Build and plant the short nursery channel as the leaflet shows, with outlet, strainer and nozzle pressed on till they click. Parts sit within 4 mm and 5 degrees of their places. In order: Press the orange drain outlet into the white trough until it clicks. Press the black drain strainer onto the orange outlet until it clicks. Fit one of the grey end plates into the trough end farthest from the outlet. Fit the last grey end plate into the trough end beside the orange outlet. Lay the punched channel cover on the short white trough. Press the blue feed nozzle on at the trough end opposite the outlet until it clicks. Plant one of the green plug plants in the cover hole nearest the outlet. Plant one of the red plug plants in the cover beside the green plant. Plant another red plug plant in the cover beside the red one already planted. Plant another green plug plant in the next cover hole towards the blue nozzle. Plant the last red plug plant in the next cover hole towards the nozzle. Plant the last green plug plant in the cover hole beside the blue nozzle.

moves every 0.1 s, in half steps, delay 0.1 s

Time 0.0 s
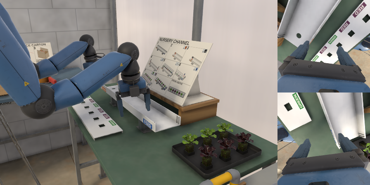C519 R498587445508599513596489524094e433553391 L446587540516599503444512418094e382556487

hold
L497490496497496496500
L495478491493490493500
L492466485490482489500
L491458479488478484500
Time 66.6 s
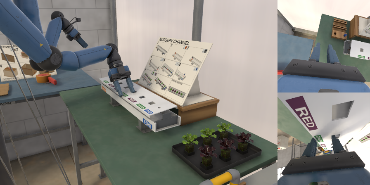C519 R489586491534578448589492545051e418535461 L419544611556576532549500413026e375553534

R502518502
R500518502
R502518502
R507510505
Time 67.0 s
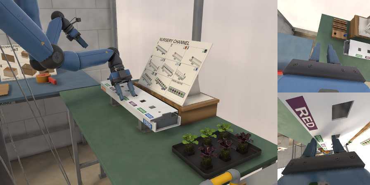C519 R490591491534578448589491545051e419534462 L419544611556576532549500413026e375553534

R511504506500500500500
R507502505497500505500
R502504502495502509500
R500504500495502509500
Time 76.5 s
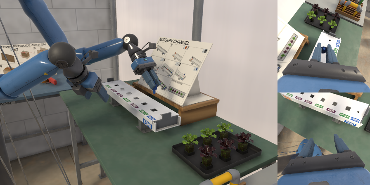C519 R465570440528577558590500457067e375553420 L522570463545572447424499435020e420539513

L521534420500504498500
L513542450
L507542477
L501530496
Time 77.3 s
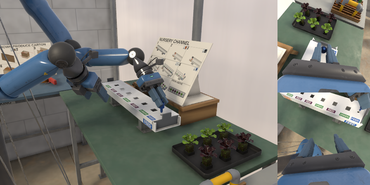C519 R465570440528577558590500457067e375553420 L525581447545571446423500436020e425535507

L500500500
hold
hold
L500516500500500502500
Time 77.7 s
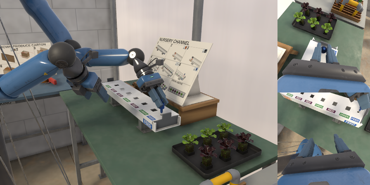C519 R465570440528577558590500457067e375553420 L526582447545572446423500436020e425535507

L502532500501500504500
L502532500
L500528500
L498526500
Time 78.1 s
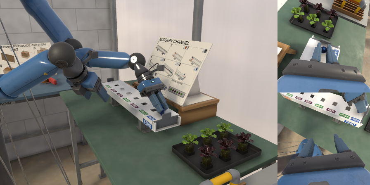C519 R465570440528577558590500457067e375553420 L526589447543573446423499436020e426534506

L500522500
L496532503
L496540503
L498546502
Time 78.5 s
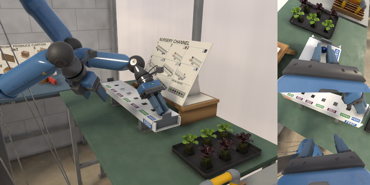C519 R463569441528577558590499457067e375553420 L526589447545571445423500436020e427533506

L498548500
L498540500
L498530500505502505500
L498520500
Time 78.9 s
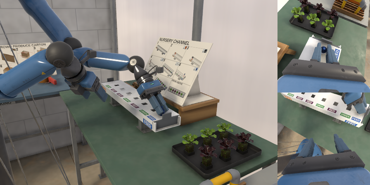C519 R464570440528577558590500457067e375553420 L526589447545571446423500437020e427533506

L498510500
L498506500
L498504500
hold
hold
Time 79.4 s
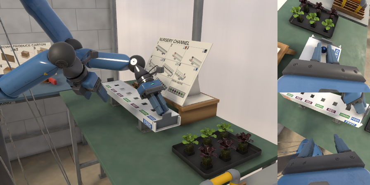C519 R464570440528577558590500457067e375553420 L526589447544572446422500437020e426534507

L498504500503500504518
hold
L498504502500500502500
hold
hold
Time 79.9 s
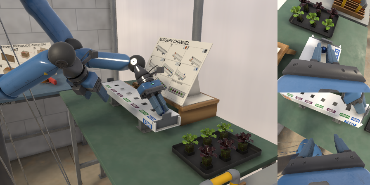C519 R464570440528577558590500457067e375553420 L526589447544572446423500437024e426534507

hold
hold
hold
L500488498
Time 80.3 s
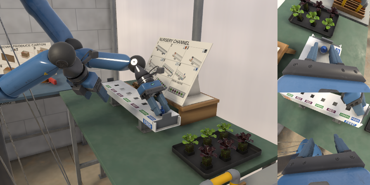C519 R465570440528577558590500457067e375553420 L526590448543572446423499437038e427534506

L500468498
L496446503
L495430507
L487430524500496500500
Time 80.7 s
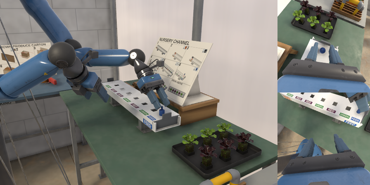C519 R465570440528577558590500457067e375553420 L525579448543572446423499437038e425535507

L475440548500490502500
L461454568500486502500
L455464583502484500500
L450472588502482500500
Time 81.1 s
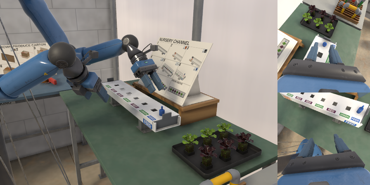C519 R465570440528577558590500457067e375553420 L518568462548573451429500430038e415542513

L450478590500482502500
L450482590500482502500
L450484590500482502500
L451486592500484502500
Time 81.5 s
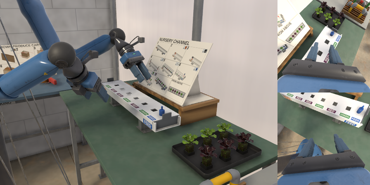C519 R465570440528577558590500457067e375553420 L507563482554573459440499420038e402548520

L451486592502484502500
L449488592502482502500
L449488592500482502500
L449488592500482502500
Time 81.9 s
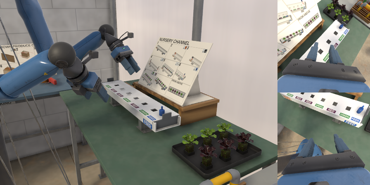C519 R465570440528577558590500457067e375553420 L496559502558574466450499413038e391552525

L449490592500482502500
L451490592502482502500
L451490592502482502500
L449490592500482502500
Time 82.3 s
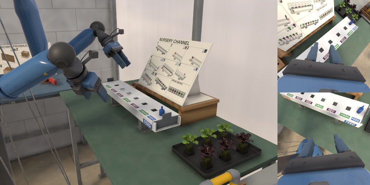C519 R465570440528577558590500457067e375553420 L485557523561575475463499407038e381553527

L449492592500482502500
L449492594502482502500
L449490594502482502500
L447490593500480502500
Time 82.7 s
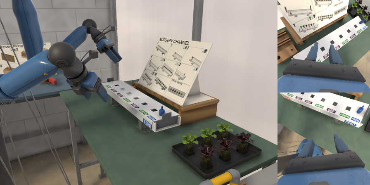C519 R464570440528577558590500457067e375553420 L474554543563576484476500403038e375553527

L449492592500480502500
L449492594500482502500
L449492594500482502500
L452492588502484502500
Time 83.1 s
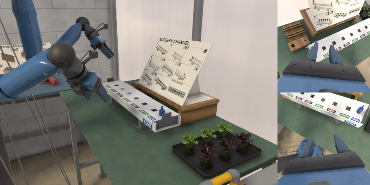C519 R464570440528577558590500457067e375553420 L463552564564576492490499401038e374553527

L458494575502486502500
L468494557500488500500
L479496537500492500500
L491498520
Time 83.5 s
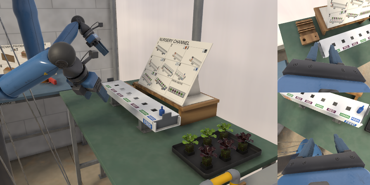C519 R464570440528577558590500457067e375553420 L456551577565576498498499400038e376553529

L497500507500498502500
hold
hold
hold
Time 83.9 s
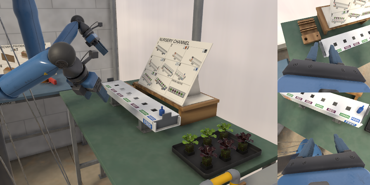C519 R465570440528577558590500457067e375553420 L455551577564577499499499400038e376553529

B501497504
B505488515
B511475531
B517463545
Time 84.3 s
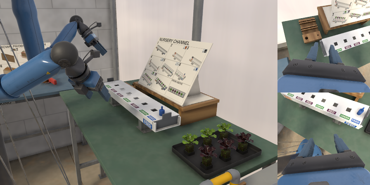C519 R468569442525577558592499461067e380553416 L452551578564577501504499400038e376553525

B521454556
B524448564
R505502495 B526446567
B526448566
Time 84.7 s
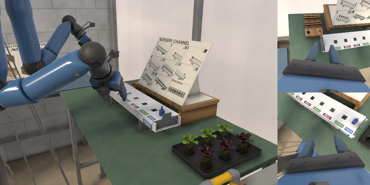C519 R485570440513577563598500479067e403553400 L444550571562577514522500403038e378553507

B523453561
B519460552
B514470540
B508482525
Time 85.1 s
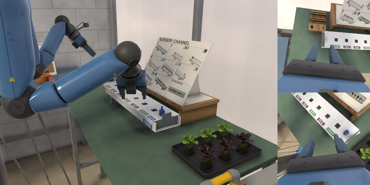C519 R500570445503577564600500495067e425553391 L438551567559577524538500408038e383553492

B503493509
hold
hold
hold
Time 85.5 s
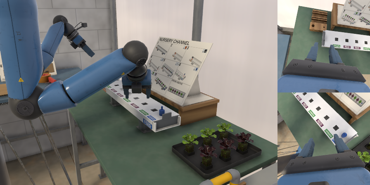C519 R500570446502577564600500497067e426553391 L436551567559577525539499408038e383553491

hold
hold
hold
hold
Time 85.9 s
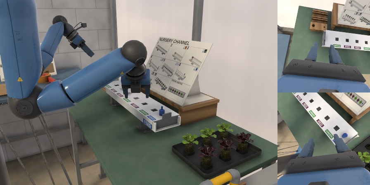C519 R501570445502577564600500497067e427553390 L437551567559577525539499408038e384553491

hold
hold
R513502494500510500508
R532508485500520500500
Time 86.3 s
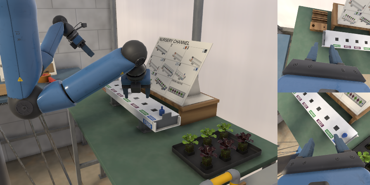C519 R501570445504577564600500494067e426553390 L436551567559577525539499408038e384553491

R547512477500528500500
R555512472500532500500
R555512472500534500500
R555512474498536500500
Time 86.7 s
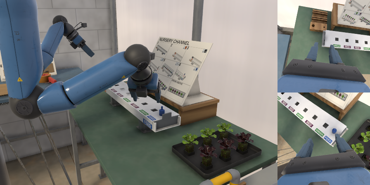C519 R513573439518577561596500471075e427553391 L436551567559577525539499408038e384553491

R555512472498536500500
R555514472500536498500
R555514472500536498500
R554514470498536500500
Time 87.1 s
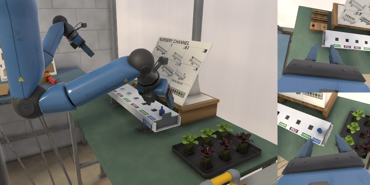C519 R525576433534577554584500446075e429553392 L436551567559577525539499408038e384553491

R554514470498534500500
R554518470500534500500
R554518470500536500500
R552520470498536500500
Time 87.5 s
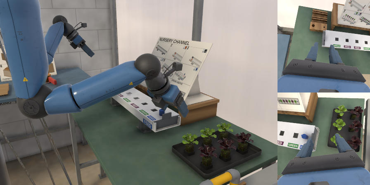C519 R537580426547578542567501425075e432553392 L436551567559577525539499408038e384553491

R550526470498534498500
R548532471500532498500
R533536479500524500500
R517536490500512500500
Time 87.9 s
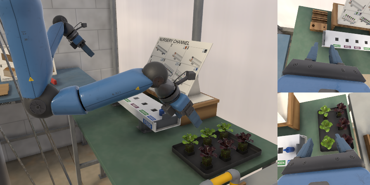C519 R547587420555578530548500412075e436553392 L436551567559577525539499408038e384553491

R505526495500504500500
R500516498
R500508500
hold
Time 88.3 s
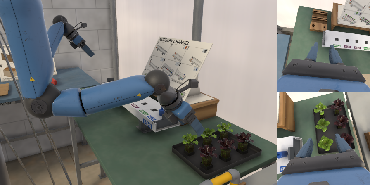C519 R548591420556578529546500411075e436553392 L436551567559577525539499408038e384553491

R500500500
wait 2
R500516500
R500534498
R500544498500502500500
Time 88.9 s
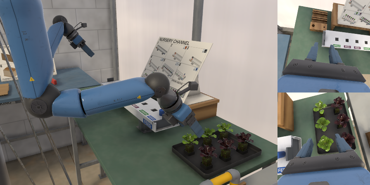C519 R548595419556578529546500411075e436553392 L436551567559577525539499408038e384553491

R500546500
R500538500
R500526500
R500514500
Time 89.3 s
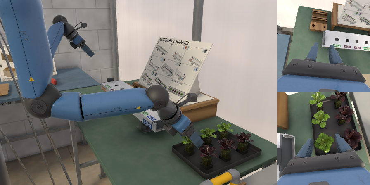C519 R548603419556578529546500411075e436553392 L436551567559577525539499408038e384553491

R498506500
R500502500
hold
hold
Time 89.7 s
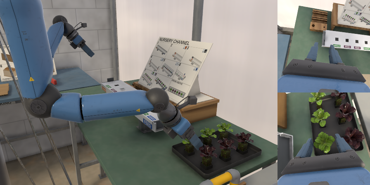C519 R548604419556578529546500411075e436553392 L436551567559577525539499408038e384553491

R500500500500500500497
hold
hold
R500498500500500500497
hold
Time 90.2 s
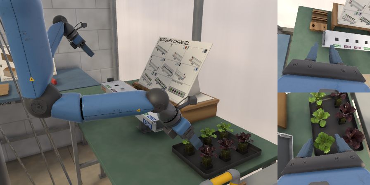C519 R548604419556578529546500411069e436553392 L436551567559577525539499408038e384553491

R500500500500500500497
hold
hold
hold
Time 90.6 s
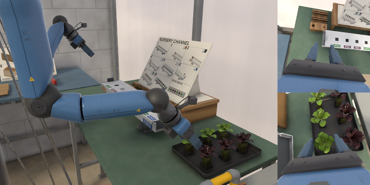C519 R548604419556578529546500411066e436553392 L436551567559577525539499408038e384553491

R500498498500500500497
R500498498500500500496
hold
R498496500
